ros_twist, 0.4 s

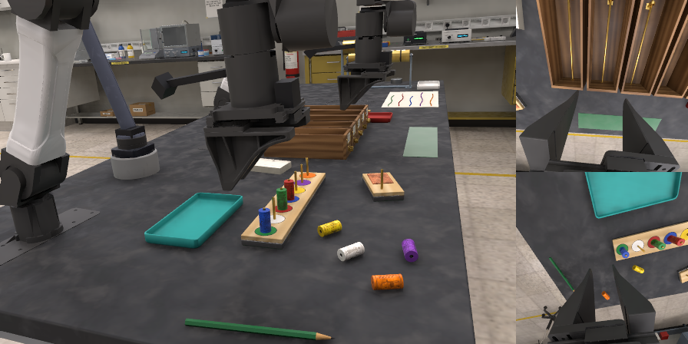R 405 -265 115, 4 4 -100, -8 100 4, 34. L 398 294 108, -2 0 -100, 2 100 0, 75. Camera 672 -710 287, -44 84 -31, 90 44 -7

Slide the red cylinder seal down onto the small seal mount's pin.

right_twist: {linear: {x: 0.027, y: 0.125, z: -0.019}, angular: {x: 0.05, y: -0.50, z: 0.39}}
right_gripper: {position: 0.034}
left_twist: {linear: {x: 0.000, y: 0.000, z: 0.000}, angular: {x: 0.00, y: 0.00, z: 0.00}}
left_gripper: {position: 0.075}
